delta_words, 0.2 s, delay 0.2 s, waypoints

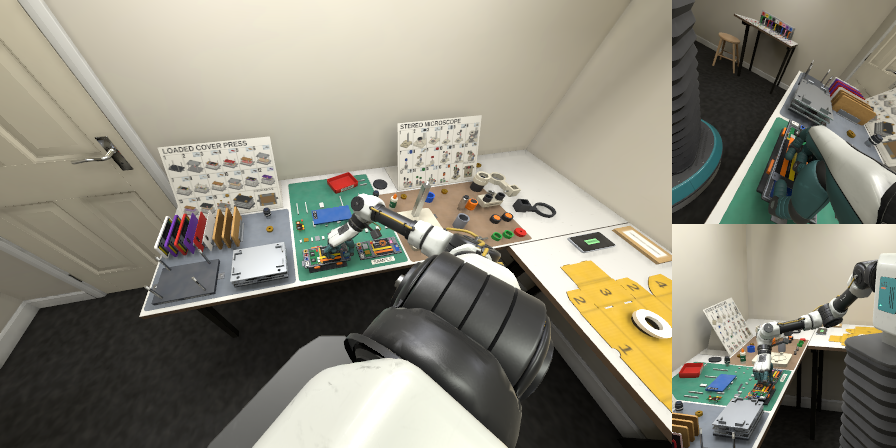R 14 691 433, -3 98 -21, -98 -7 -19, 17, tips 17 24 107, 17 69 107, 6 44 74, -10 41 66, -21 39 60. Base. Head -47 49. Camera 1504, 0 76 65, 100 0 0

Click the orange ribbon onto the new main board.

R left 17 up 9 near 1 tipaway 0 open 1t500500500i500500500m500500499r500499500l500500499 B500500500
